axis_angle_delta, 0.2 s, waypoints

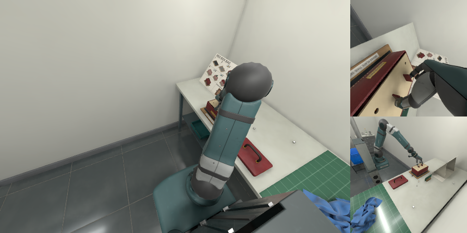R 447 -416 122, -13 -52 -84, 99 -13 -8, 41, tips 16 7 124, 15 83 125, 6 45 63. Base. Head -23 49. Camera 12 143 712, 60 -25 -76, -39 -92 0

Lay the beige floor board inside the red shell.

position: 0.0 0.0 -0.9; rotation: 0.48 -0.51 0.71 0.2; gripper: 2.6; thumb: 0.0 1.0 0.0; index: 0.1 -0.9 -0.1; middle: 0.0 0.0 0.0
base: 0.0 0.0 0.0
